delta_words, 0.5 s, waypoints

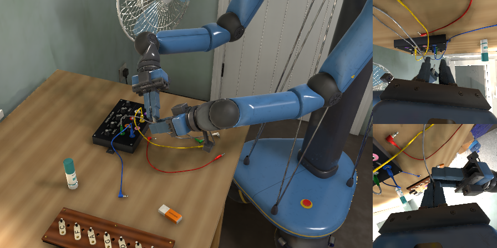R -70 736 918, 12 52 -85, 92 -39 -10, 7. L -55 763 899, -76 52 38, -54 -19 -82, 24. Camera 867, 2 64 77, 100 -3 0

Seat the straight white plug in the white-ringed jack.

R left 45 down 3 away 96 tipaway 20 cw 4 tipleft 14 close 7 L right 71 down 4 near 17 tipaway 4 ccw 21 tipright 18
